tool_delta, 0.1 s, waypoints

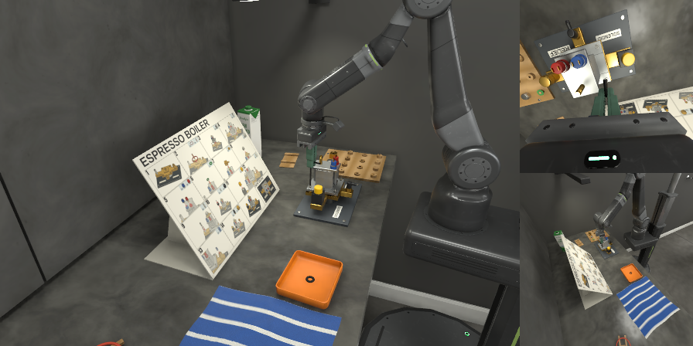R 144 509 1029, 0 100 1, -55 1 -83, 4. Base. Camera 664, -2 46 89, 100 4 0

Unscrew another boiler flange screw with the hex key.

R500500495499500491496 B501500500
